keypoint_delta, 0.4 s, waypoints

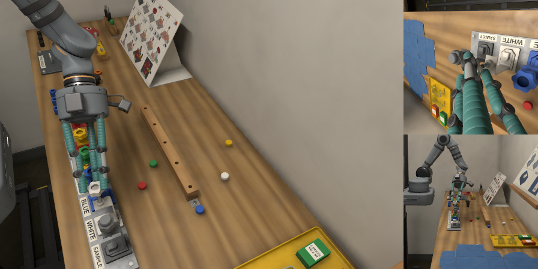R -203 508 377, 19 68 -71, -90 41 16, 32. Base. Camera 672, 3 69 73, 100 -4 0

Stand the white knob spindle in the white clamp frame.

R499500500510495499490505502 B500500500
